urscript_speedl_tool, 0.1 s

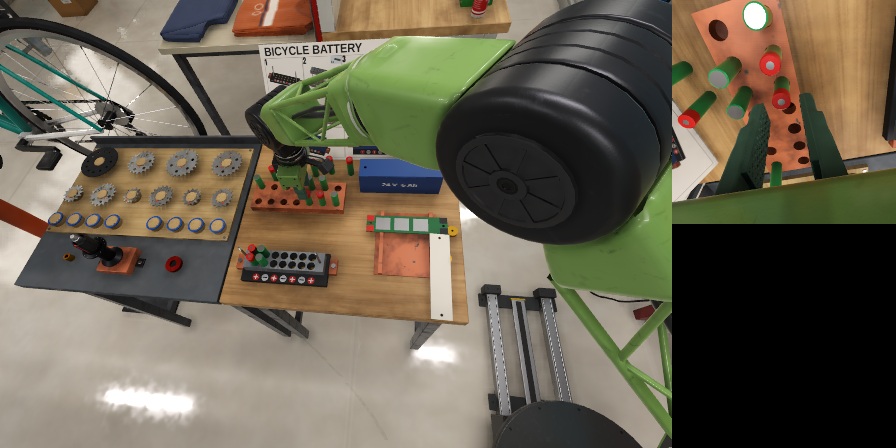R -157 646 444, 0 100 0, -11 0 -99, 30. Camera 727, -11 88 47, 99 12 0

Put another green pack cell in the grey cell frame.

speedl(in_tool([0.001, -0.010, 0.005, 0.00, 0.00, 0.00]), a=5)
rq_move(182)
